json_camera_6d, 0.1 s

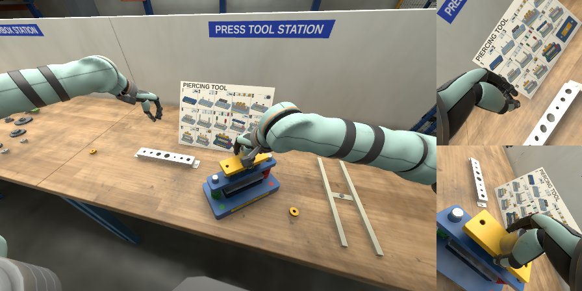R 77 41 458, 6 72 69, -41 -61 68, 44, tips 13 10 105, 21 66 105, 6 67 106. L -225 -101 549, 3 73 68, -48 61 -63, 5, tips 13 -30 105, 20 -48 105, 5 -48 105. Base. Camera 517, -3 -73 -68
{"right": {"position": [0.077, 0.041, 0.458], "rotation": [-0.909, 0.324, -0.264, -0.413, -0.611, 0.675], "gripper": 0.044, "thumb": [0.013, 0.010, 0.105], "index": [0.021, 0.066, 0.105], "middle": [0.006, 0.067, 0.106]}, "left": {"position": [-0.225, -0.101, 0.549], "rotation": [0.876, 0.307, -0.372, -0.482, 0.610, -0.629], "gripper": 0.005, "thumb": [0.013, -0.030, 0.105], "index": [0.020, -0.048, 0.105], "middle": [0.005, -0.048, 0.105]}, "base": [0.000, 0.000, 0.000]}

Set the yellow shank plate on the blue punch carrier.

{"right": {"position": [0.078, 0.047, 0.463], "rotation": [-0.908, 0.324, -0.265, -0.414, -0.611, 0.675], "gripper": 0.029, "thumb": [0.017, 0.049, 0.092], "index": [0.019, 0.046, 0.100], "middle": [0.005, 0.047, 0.099]}, "left": {"position": [-0.225, -0.101, 0.548], "rotation": [0.876, 0.308, -0.372, -0.482, 0.610, -0.629], "gripper": 0.005, "thumb": [0.013, -0.030, 0.105], "index": [0.020, -0.049, 0.106], "middle": [0.005, -0.048, 0.106]}, "base": [0.000, 0.000, 0.000]}
